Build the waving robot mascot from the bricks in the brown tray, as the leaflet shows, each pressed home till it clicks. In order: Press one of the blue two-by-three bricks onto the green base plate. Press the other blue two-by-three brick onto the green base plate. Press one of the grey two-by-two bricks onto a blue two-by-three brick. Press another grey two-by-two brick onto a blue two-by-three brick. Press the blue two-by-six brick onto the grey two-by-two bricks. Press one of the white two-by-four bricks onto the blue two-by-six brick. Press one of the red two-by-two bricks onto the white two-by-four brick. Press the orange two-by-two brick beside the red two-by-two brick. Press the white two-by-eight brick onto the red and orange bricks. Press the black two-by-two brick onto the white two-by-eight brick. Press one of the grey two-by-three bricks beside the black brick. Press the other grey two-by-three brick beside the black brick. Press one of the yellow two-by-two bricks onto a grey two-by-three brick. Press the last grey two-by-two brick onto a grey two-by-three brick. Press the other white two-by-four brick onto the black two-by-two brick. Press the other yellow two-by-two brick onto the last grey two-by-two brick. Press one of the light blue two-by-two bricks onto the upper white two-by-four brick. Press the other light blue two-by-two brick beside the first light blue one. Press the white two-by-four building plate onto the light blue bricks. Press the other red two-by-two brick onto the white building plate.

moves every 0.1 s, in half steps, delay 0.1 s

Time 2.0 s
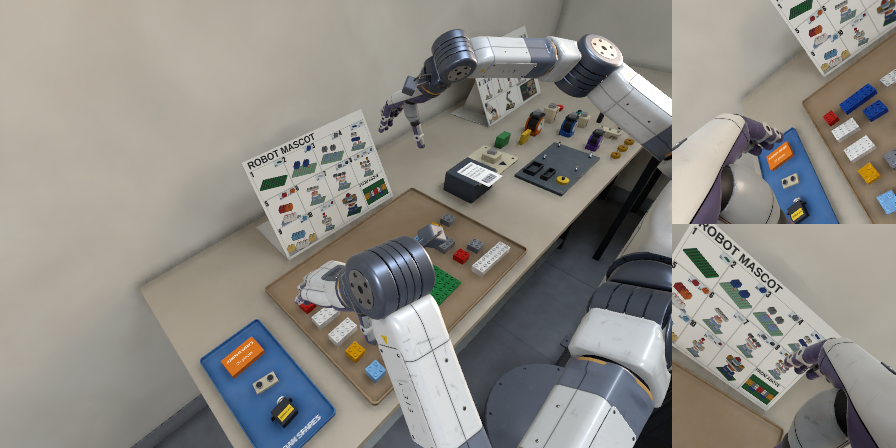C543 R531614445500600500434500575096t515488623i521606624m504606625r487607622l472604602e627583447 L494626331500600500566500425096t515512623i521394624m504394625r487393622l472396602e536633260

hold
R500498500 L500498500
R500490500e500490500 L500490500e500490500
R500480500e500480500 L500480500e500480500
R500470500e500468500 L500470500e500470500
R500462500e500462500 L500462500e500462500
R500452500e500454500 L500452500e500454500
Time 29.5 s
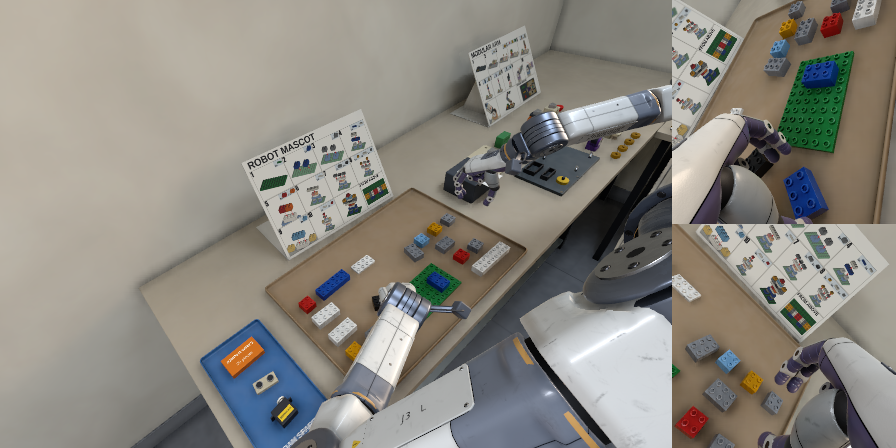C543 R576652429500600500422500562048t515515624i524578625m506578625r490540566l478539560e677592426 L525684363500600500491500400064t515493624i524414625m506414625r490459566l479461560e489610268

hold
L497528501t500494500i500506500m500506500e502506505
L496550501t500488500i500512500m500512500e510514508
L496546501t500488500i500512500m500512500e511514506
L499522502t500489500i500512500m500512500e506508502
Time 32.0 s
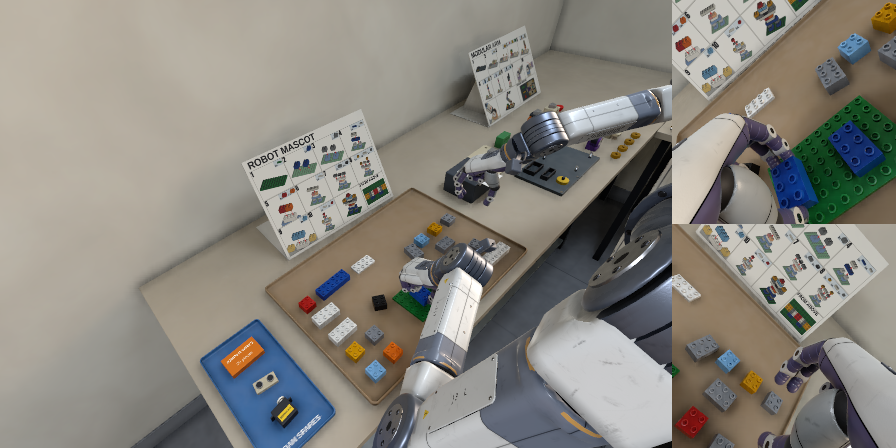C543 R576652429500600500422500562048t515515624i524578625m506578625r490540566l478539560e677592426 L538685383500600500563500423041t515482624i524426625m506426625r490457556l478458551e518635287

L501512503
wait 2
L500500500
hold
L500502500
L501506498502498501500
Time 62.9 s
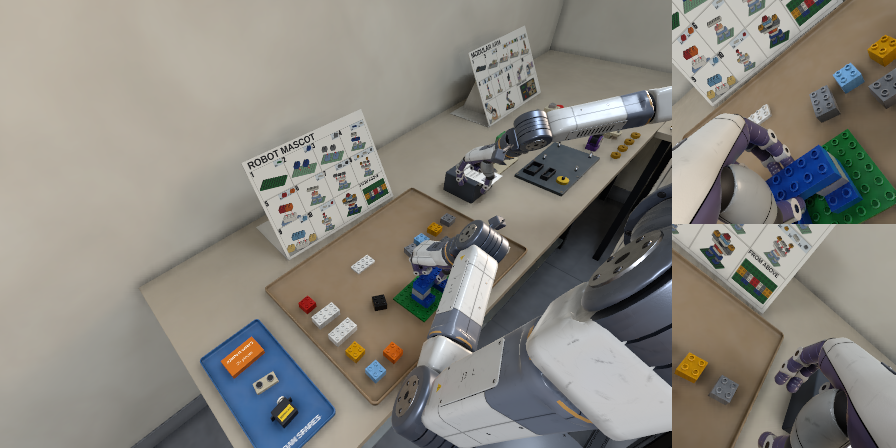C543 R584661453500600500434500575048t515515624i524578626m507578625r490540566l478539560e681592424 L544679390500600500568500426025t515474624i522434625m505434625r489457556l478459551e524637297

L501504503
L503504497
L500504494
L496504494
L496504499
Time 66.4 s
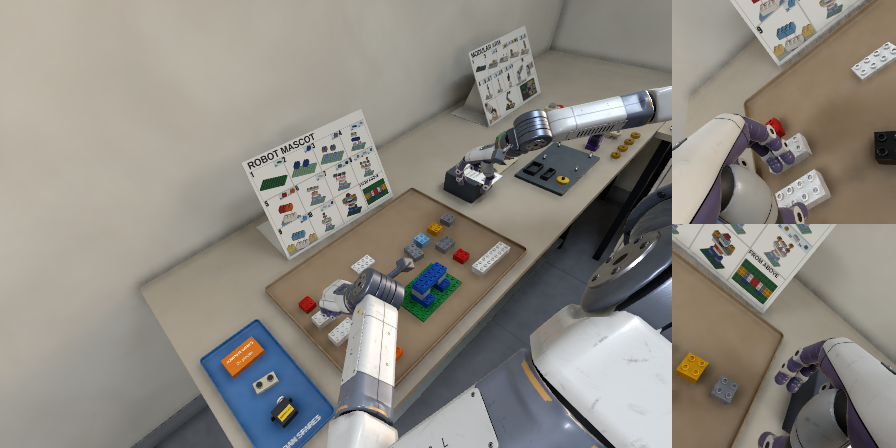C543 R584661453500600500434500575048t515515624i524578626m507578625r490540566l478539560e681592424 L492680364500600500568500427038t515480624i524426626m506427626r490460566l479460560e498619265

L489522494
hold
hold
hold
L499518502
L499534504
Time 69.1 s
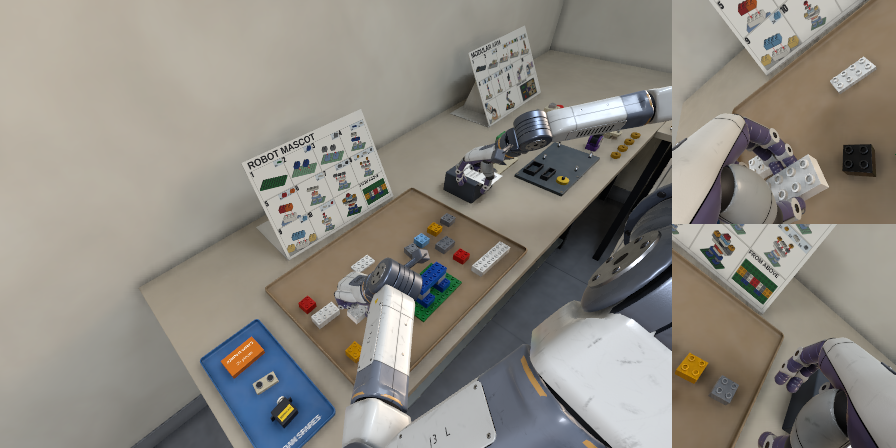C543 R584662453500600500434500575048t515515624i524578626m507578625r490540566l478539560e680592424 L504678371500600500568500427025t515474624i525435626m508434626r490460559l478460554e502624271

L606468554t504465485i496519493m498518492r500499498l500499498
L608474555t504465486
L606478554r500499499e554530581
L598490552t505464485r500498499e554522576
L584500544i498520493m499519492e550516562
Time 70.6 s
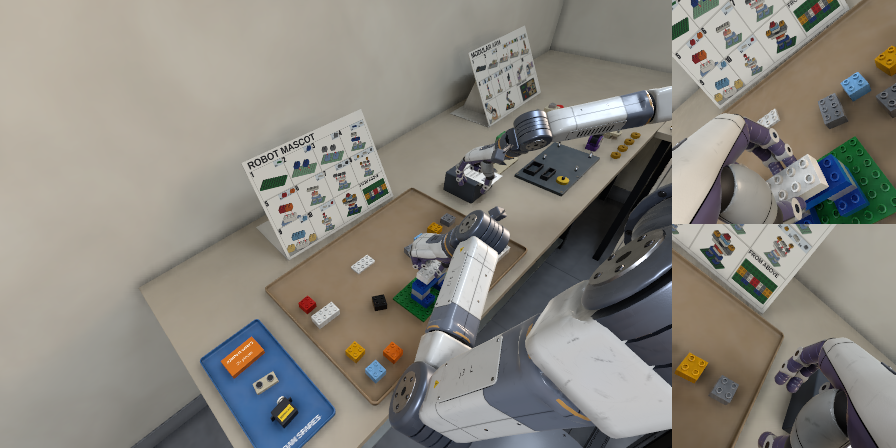C543 R584661453500600500434500575048t515515624i524578626m507578625r490540566l478539560e680592424 L543674391500600500569500427025t515474624i525434626m506434626r490457556l478458551e523636298

L501506496
L502506494
L499506497
L497504503
L499504504
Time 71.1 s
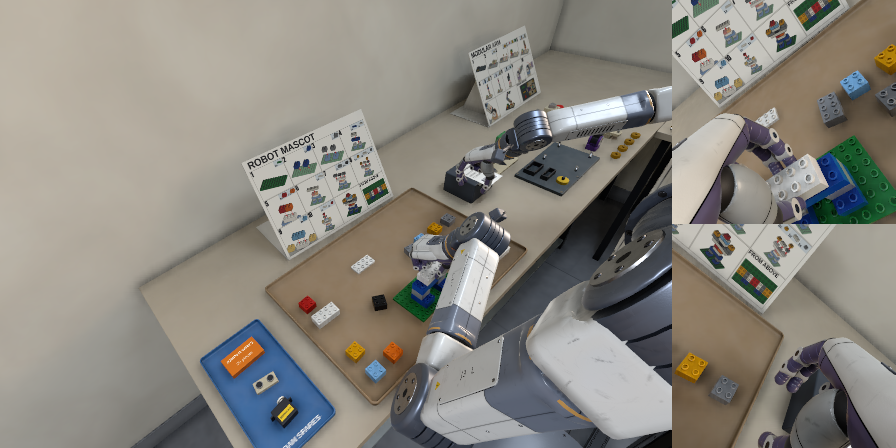C543 R584661453500600500434500575048t515515624i524578626m507578625r490540566l478539560e680592424 L544675391500600500569500428025t515474624i525434626m506434626r490457556l478458551e524636298

L503504503
L503504499
L502504494
L499508496
L499514497
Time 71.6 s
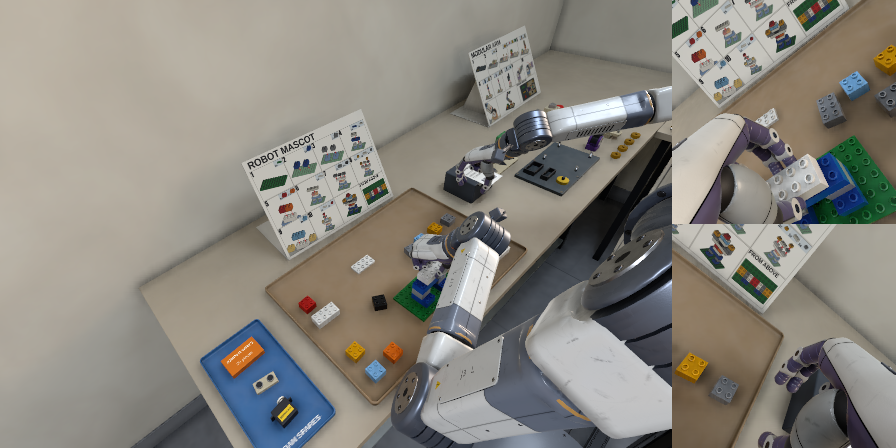C543 R584662453500600500434500575048t515515624i524578626m507578625r490540566l478539560e680592424 L544675391500600500569500428025t516474624i525434626m506434626r490457556l478458551e524636298

L498522499
L498528499
L498530499m499517493
L498528499t504464485m499518492
hold
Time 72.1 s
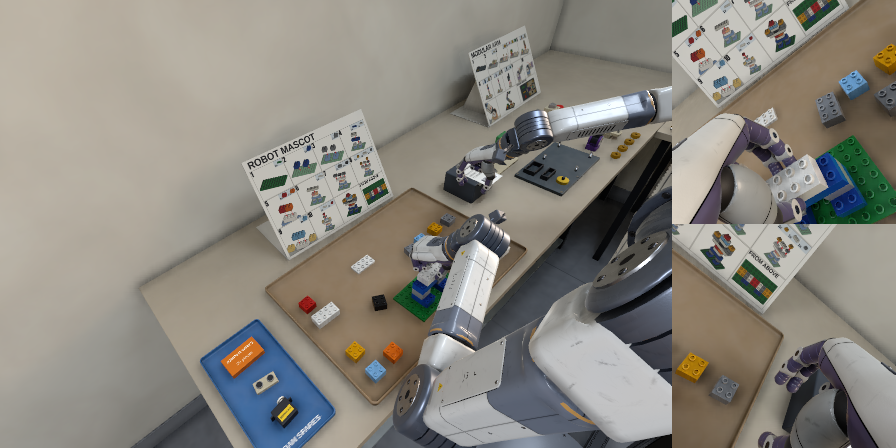C543 R584661453500600500434500575048t515515624i524578626m507578625r490540566l478539560e680592424 L544676391500600501569501428025t515475624i525435625m506435625r490457556l478458551e524636298

Lt504461484i496520493m499519492
Lt505459482i496521492m499519491
Lt505458481m499520491
Lt506457481i497522492m500520491
L497520497t503477493i499511496m501511496
L497508497t501500500i501500500m501500500
L497502497t500502500i500498500m500498500
L499500497t500504500i500496500m499496500
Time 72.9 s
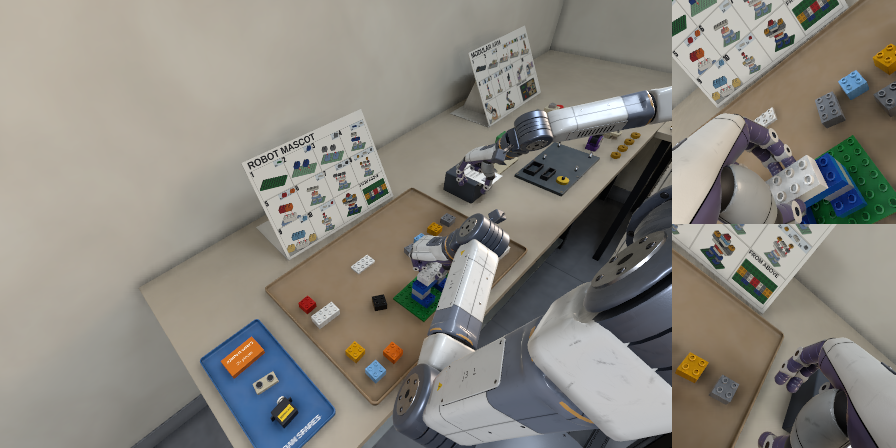C543 R584661453500600500434500575048t515515624i524578626m507578625r490540566l478539560e680592424 L544676391500600500569500428028t515477624i524435625m506434625r490457556l478458551e524636298

L499498497t500508500i500490500m500490500r500501502l500501501
Lt500510500i500487500m500487500r500503503l501502505
L496486499t500506500i500491500m501491500r500502506l500501503e490496503
L490464499t500501500r500501504l501502504e483492505
L465448498r500500503l501502503e470486500
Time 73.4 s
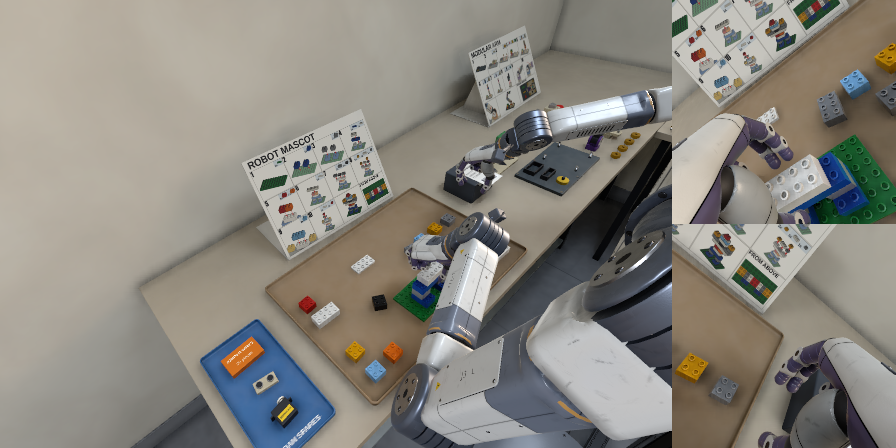C543 R584661453500600500434500575048t515515624i524578626m507578625r490540566l478539560e680592424 L543674391500600500569500428050t514487624i524422625m506421625r490460560l478460555e524636298

L426444493r500500502e452478487
L390462487500498500500r500500502l500500502e436472471
L374488485r500500502
L369512486r500500502l500500501
L371524486r500500502l500500502
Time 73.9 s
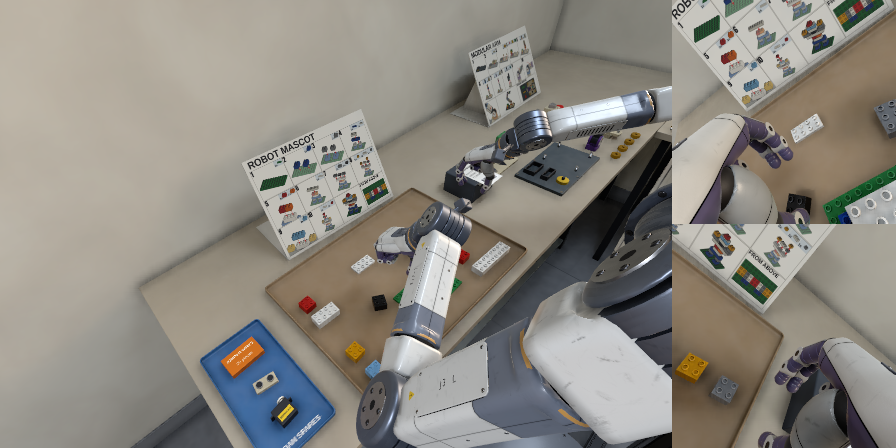C543 R584661453500600500434500575048t515515624i524578626m507578625r490540566l478539560e680592424 L521666388500600500569500428048t515485624i524422625m506421625r490460564l478461558e512631294

L373530487r500500502
L373536487
L376540486e462470474
L376544486500498500500e464472481
L384544487
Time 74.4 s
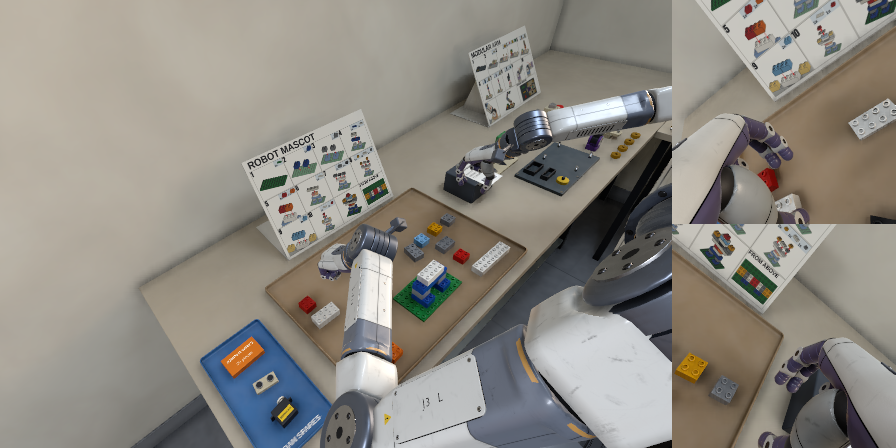C543 R584661453500600500434500575048t515515624i524578626m507578625r490540566l478539560e680592424 L489674385500600500569500428048t515485624i524422625m506421625r490460566l478461560e501624285

L396544489
L418538492
L443532493
L468522495
hold
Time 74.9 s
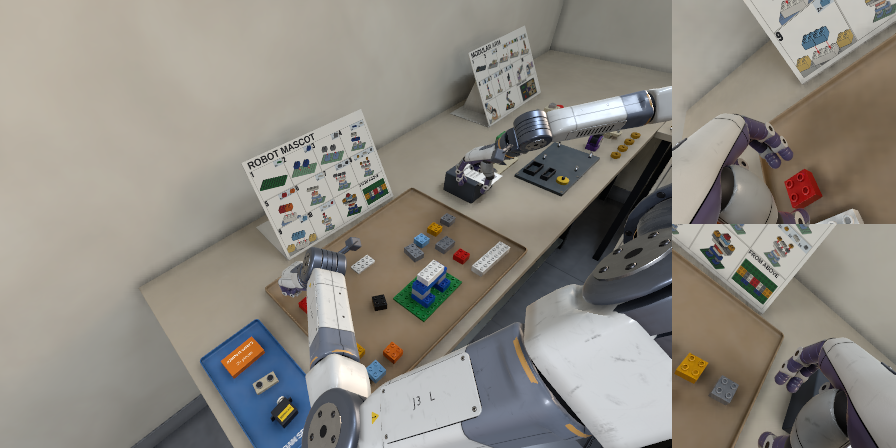C543 R584661453500600500434500575048t515515624i524578626m507578625r490540566l478539560e680592424 L468684383501600500570499428048t515485624i524422625m506421625r490460566l478461560e496620284

hold
L502500501
hold
L500504500t500494500i500506500m500505500
L499528502t500488500i500512500m500511500
L501550503m500511500
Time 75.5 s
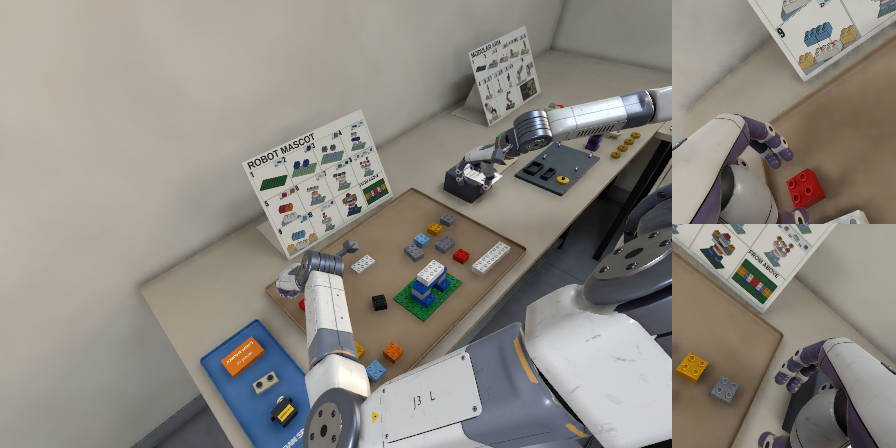C543 R584661453500600500434500575048t515515624i524578626m507578625r490540566l478539560e680592424 L467685383500600500570500429043t515483624i524425625m506424625r490460566l478461560e496620285

L502546501500498500500t500489500i500512500m500511500
L500522500t500491500i500505500m500504500
Lt501495498i499502499m500501499
L501506498500500500500t502483495i499506498m500505498r500500498l501499498
Lt503473490i498512496m500511495r500500497
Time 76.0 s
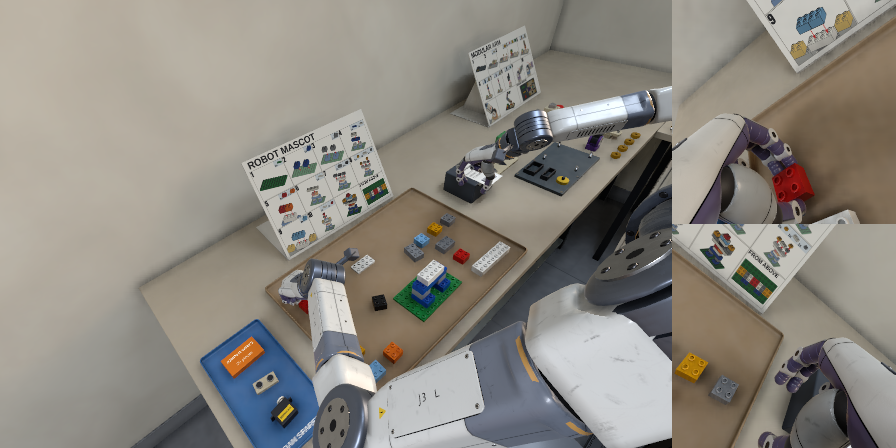C543 R584661453500600500434500575048t515515624i524578626m507578625r490540566l478539560e680592424 L468691384500600500571500429028t514475625i524433626m506432625r490460566l478461560e499622287

Lt504471490i498514496m500513495l501499497
Lt504471490i498516495m499514495r500500497l501500497
L500500500m499514495r500500497
L508480501l500500498
L521458501r500500497l500500498
L552436503e491492482
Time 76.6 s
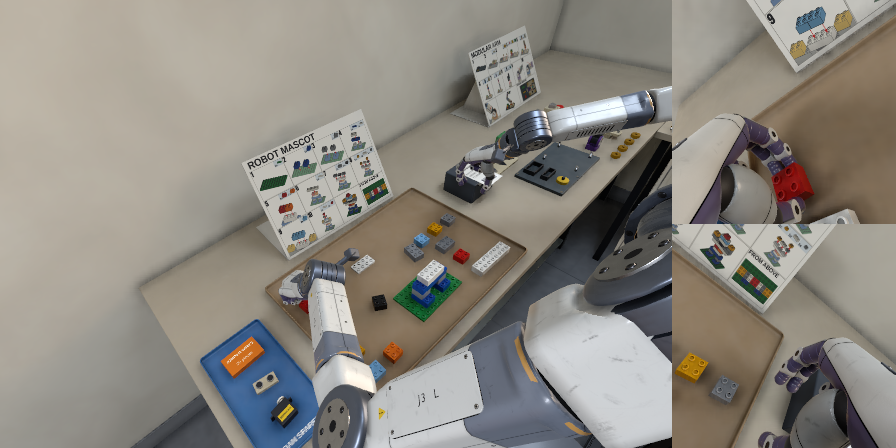C543 R584662453500600500434500575048t515515624i524578626m507578625r490540566l478539560e680592424 L468690384500600500570500429026t515474624i524433625m506433625r491460561l479460555e499622286

L581430505500502500500r500499497l500499498
L607436508
L616448509
L622458509r499499498l500499498
L620464508498502499500
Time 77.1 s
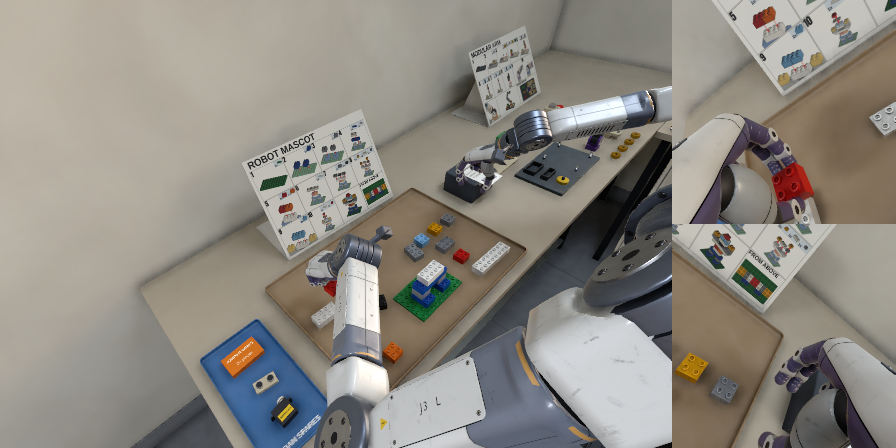C543 R584661453500600500434500575048t515515624i524578626m507578625r490540566l478539560e680592424 L488675385500600501570501428026t515474624i524433625m506433625r491459558l479459553e500623283

L624470510e535524527
L626474510e539526533
L626478510t503471489r500498500e546528537
L624482510500502500500e552530539
L614488508e553526536
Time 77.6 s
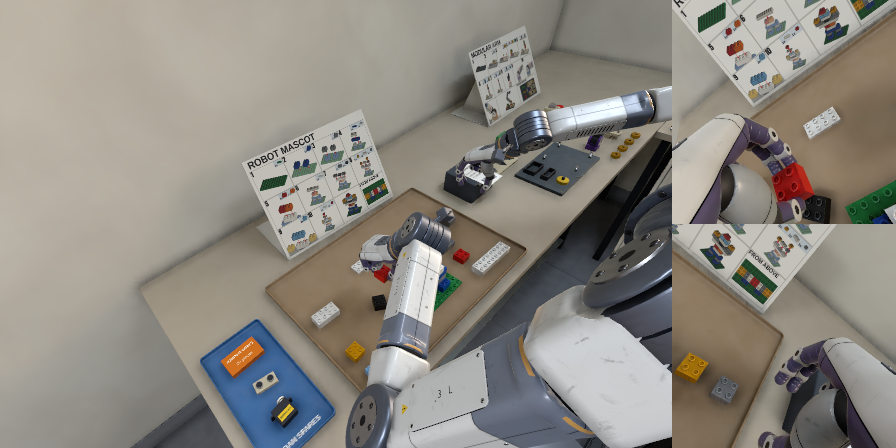C543 R584661453500600500434500575048t515515624i524578626m507578625r490540566l478539560e680592424 L518668387500600500569500428026t515474624i524433625m506433625r490458556l478459551e510630290

L597498507e548522532
L572508506
L545514503
L521512501
hold
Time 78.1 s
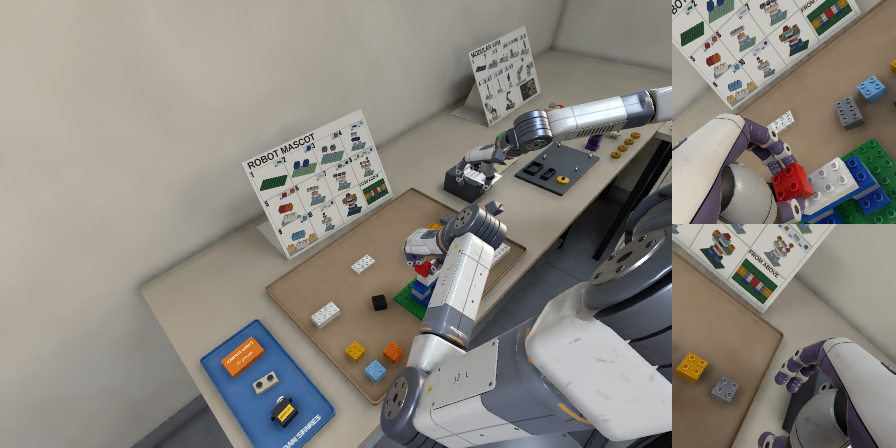C543 R584662453500600500434500575048t515515624i524578626m507578625r490540566l478539560e680592424 L540668388500600500569500427025t515474624i524433625m506433625r490457556l478459551e520635296

hold
hold
L502504501500502500500
L504508499
L503510499
L498510499
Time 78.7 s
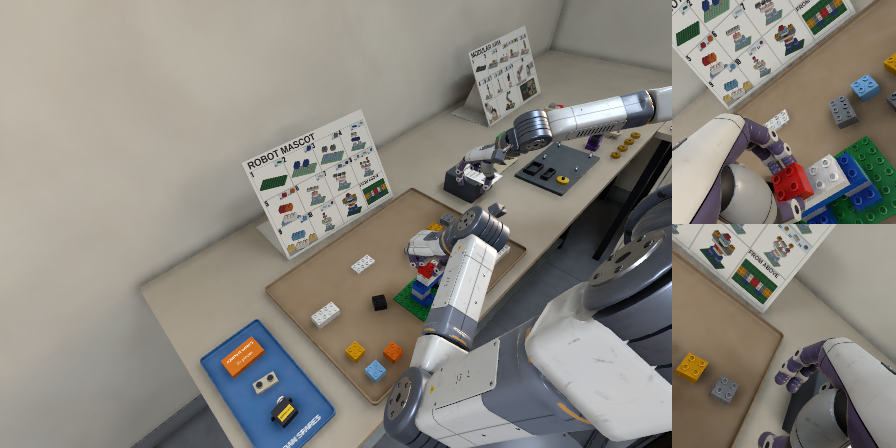C543 R584661453500600500434500575048t515515624i524578626m507578625r490540566l478539560e680592424 L541669388500600500568500427025t515474624i524433625m506433625r490457556l478459551e521635296

L497506503
L498506506
L499506502
L501504496
L500504494
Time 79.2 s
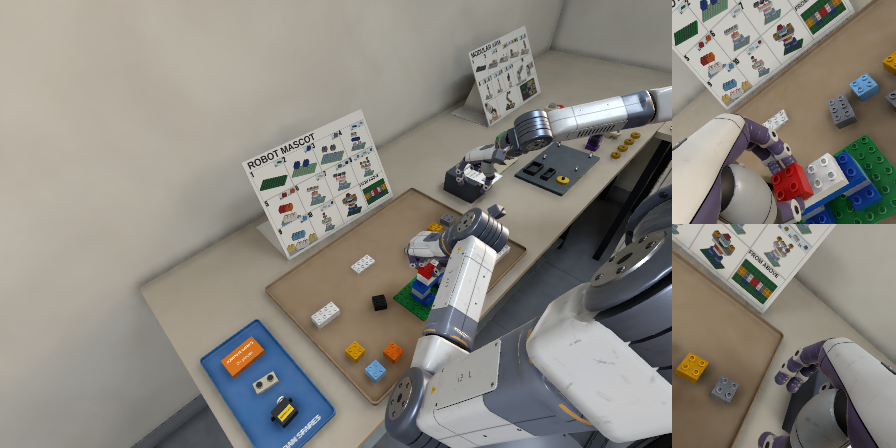C543 R584661453500600500434500575048t515515624i524578626m507578625r490540566l478539560e680592424 L541670389500600500568500427025t515474624i524433625m506433625r490457556l478459551e521636296

L496504494
L496504501
L496504505
L499508504
L501514498
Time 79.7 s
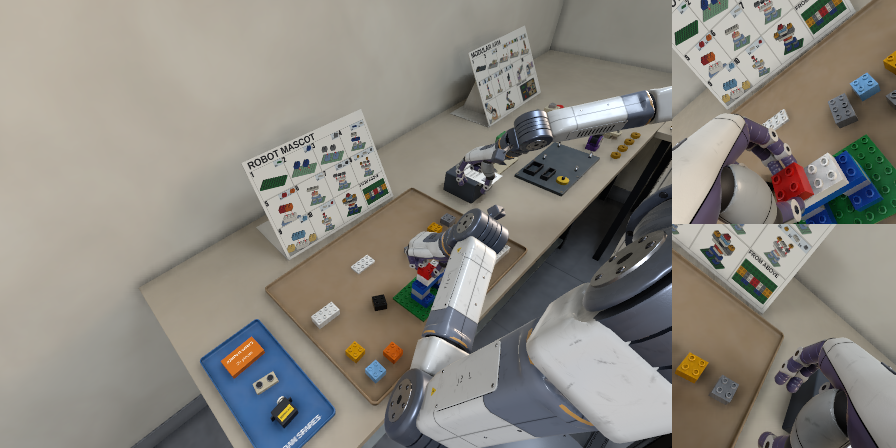C543 R584661453500600500434500575048t515515624i524578626m507578625r490540566l478539560e680592424 L541670388500600500568501427025t515474624i524433625m506433625r490457556l478459551e521636296

L501520496
L501522496
hold
hold
hold
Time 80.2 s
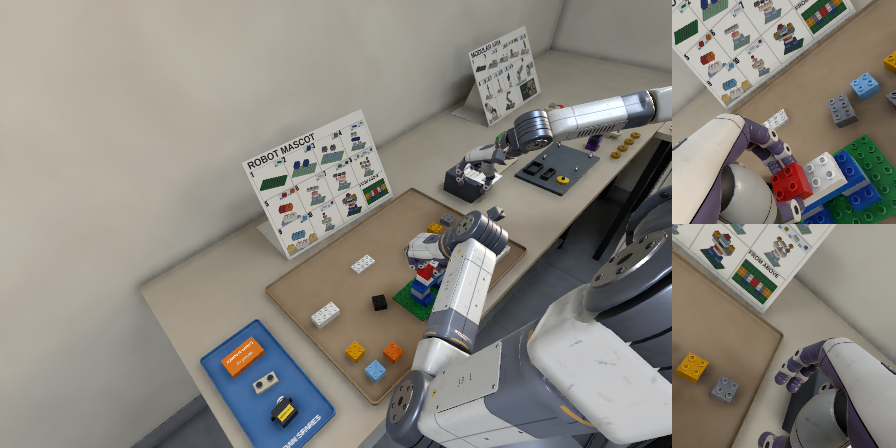C543 R584661453500600500434500575048t515515624i524578626m507578625r490540566l478539560e680592424 L541671388499600501568501427025t514474624i524434625m506433624r490457556l478459551e522636295

L501510498t501485496i499508498m500507498
L501502498t500499500i500500501m500501500
L501500498t500502500i500498500m500498500
R501500498 Lt500504500i500496500m500496500
R504506476 Lt500510500i500490499m500490500r500501502l500501501
R510516448 L499496497t501511500i500489499m500489500r500502506l501503503
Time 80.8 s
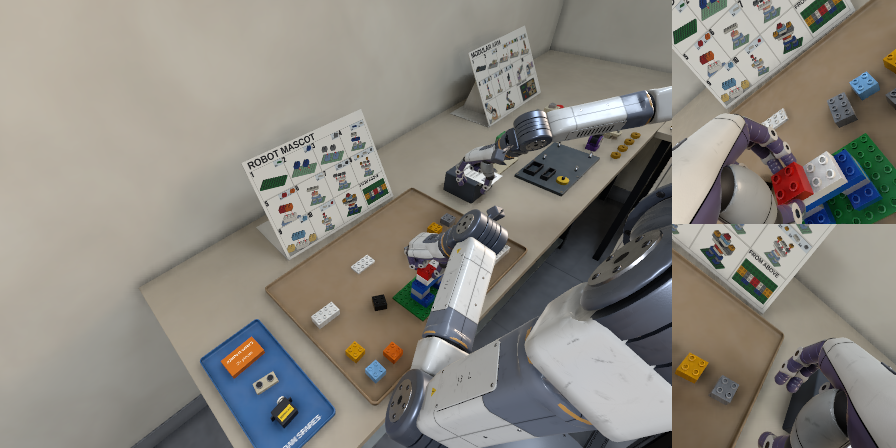C543 R584662453500600500434500575048t515515624i524578626m507578625r490540566l478539560e681592424 L541671388500600500568500427032t514477624i524430625m506430625r490457556l478459551e522636296

R513532415500502500500 L491478495t501507500i500493500m500493500r500501504l500502505
R518546394 L479462488t500502500m500498500r500503504l500501503
R519558380500504500500 L451470466r500501504l500500502e459484465
R520562384 L424494439500498500500r500502503l501500502e444478429
R516560393 L417522418r500500502e446474400
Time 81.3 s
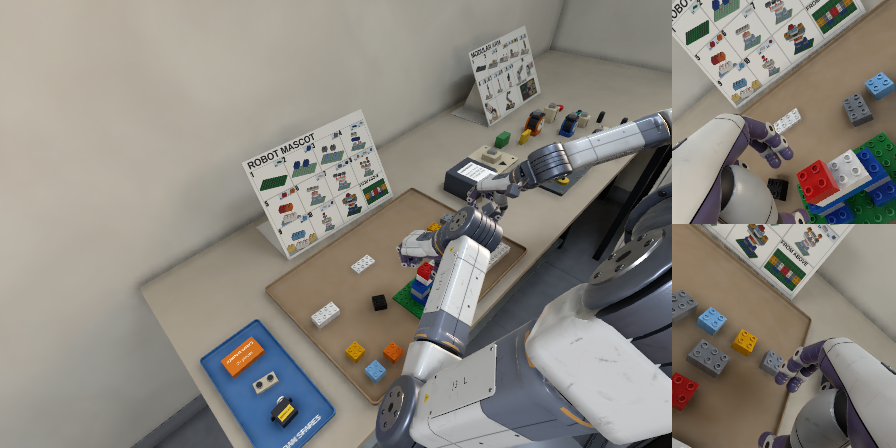C543 R588672430500600500436500576048t515515624i524578626m507578625r490540566l478539560e684598419 L535666384500600500568500427049t515485624i524421625m506421625r490460563l478461556e518634293

R512556411500502500500 L428540409501498498500r500500502e459472388
R509548438 L443552402l500500502e469468383
R507540462 L455556399500498500500e478464388
R503522484 L468554404r500500501l500500502e487464400
L479548416500498500500e493466417
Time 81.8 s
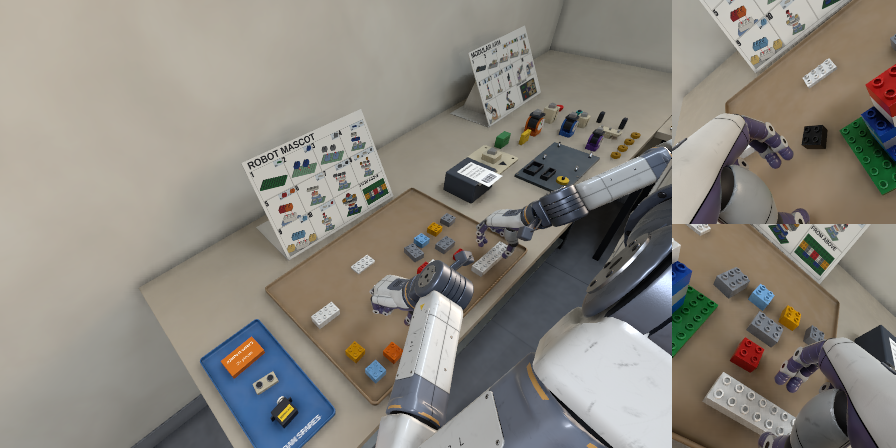C543 R590684413500600500436500577048t515515624i524578626m507578625r490540566l478539560e684608411 L519676361500600500569500428049t515485624i524421625m506421625r490460566l479461559e507627266

L490540439e498476444
L495532460
L498520480
hold
hold
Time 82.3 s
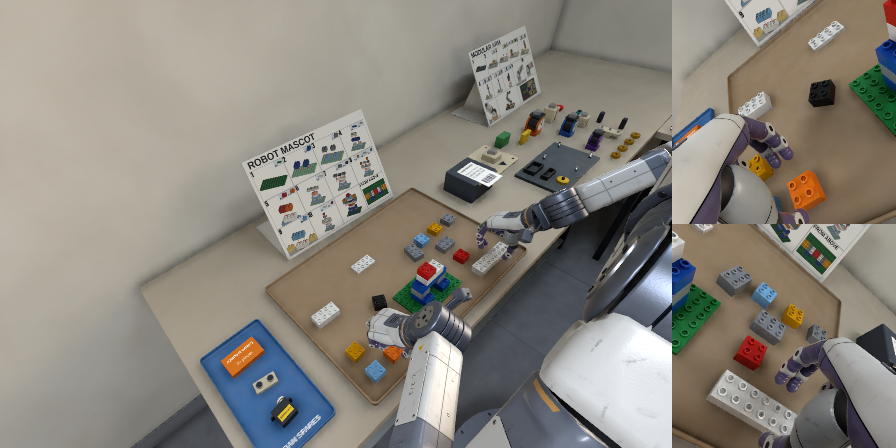C543 R590684413500600500436500577048t515515624i524578626m507578625r490540566l478539560e684608410 L517684349500600501570500428049t515485624i524421625m506422625r490460566l479461559e507622253

hold
L502528501t500488500i500512500m500511500
L502552501498498499500
L502550501t500489500i500512500m500512500
L499522502t500491500m500510500
Lt501497499i499502499m500501499
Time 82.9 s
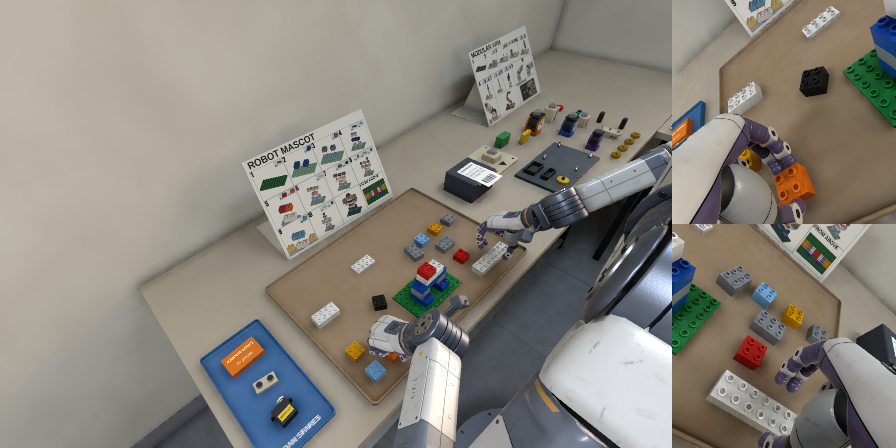C543 R590684413500600500436500577048t515515624i524578626m507578625r490540566l478539560e684608410 L517691349501600500570499429029t514476624i524432626m506432625r490460566l479461559e509624254

Lt502485496i498507498m500505497r500500498l500499498
R500502500 Lt503474491i498512496m500510495r500500497l501500497
Lt503472490i498514496m499512495
Lt503471490i498516495m499514495r500500497l501500498
L500496500r500500497l500500498
